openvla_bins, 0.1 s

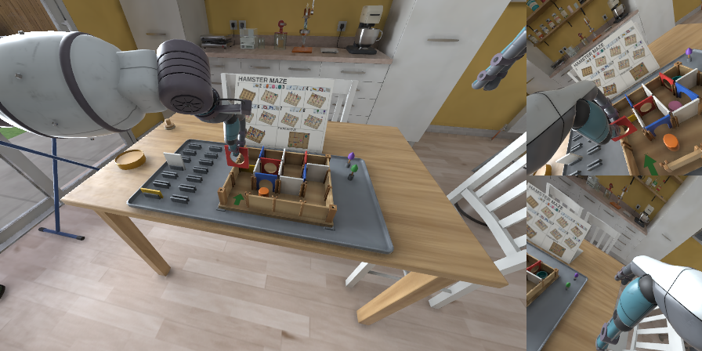R 449 -151 329, 0 74 67, 21 -66 73, 119, tips 21 -14 152, 30 130 154, 6 130 155. L -78 -78 530, 1 70 72, -20 71 -68, 0, tips 21 -49 152, 30 -68 154, 6 -70 154. Base. Head 12 42. Camera 476, 0 -74 -67

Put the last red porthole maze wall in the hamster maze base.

128 128 128 128 128 128 255 128 128 128 128 128 128 128 128 128 129 128 128 128 128 128 0 128 128 128 128 128 128 128 128 128 128 128 128 128 128
